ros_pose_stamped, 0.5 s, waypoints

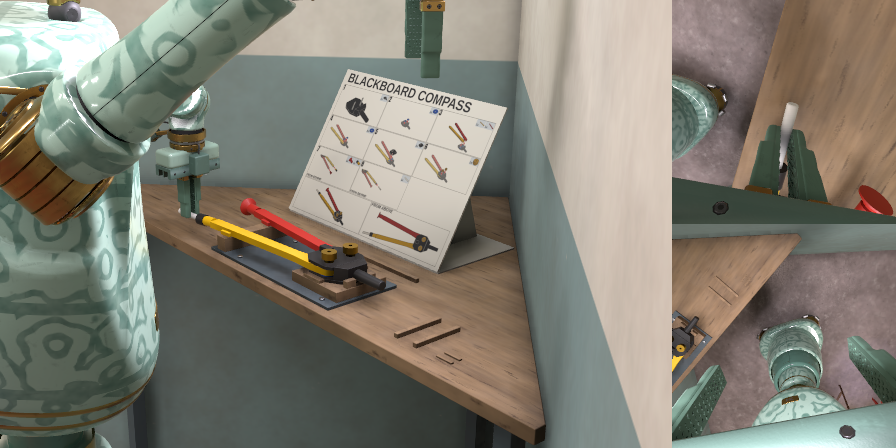R 472 -85 445, 0 0 -100, -10 -100 0, 110. L 218 585 46, -1 0 -100, 83 56 -1, 9. Base. Camera 169 -1223 662, 17 93 -34, 98 -17 0
right_pose: {position: {x: 0.4717, y: -0.0851, z: 0.4445}, orientation: {x: 0.999, y: -0.048, z: -0.001, w: 0.001}}
right_gripper: {position: 0.1100}
left_pose: {position: {x: 0.2178, y: 0.5854, z: 0.0457}, orientation: {x: -0.469, y: -0.883, z: 0.003, w: 0.002}}
left_gripper: {position: 0.0086}
base: {forward: 0.0000, left: 0.0000, turn_left: 0.000}

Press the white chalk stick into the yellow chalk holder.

right_pose: {position: {x: 0.4725, y: -0.0855, z: 0.4442}, orientation: {x: 0.999, y: -0.048, z: 0.000, w: 0.000}}
left_pose: {position: {x: 0.2275, y: 0.5715, z: 0.0457}, orientation: {x: -0.473, y: -0.881, z: 0.005, w: 0.001}}
left_gripper: {position: 0.0004}
base: {forward: -0.0001, left: 0.0001, turn_left: 0.001}
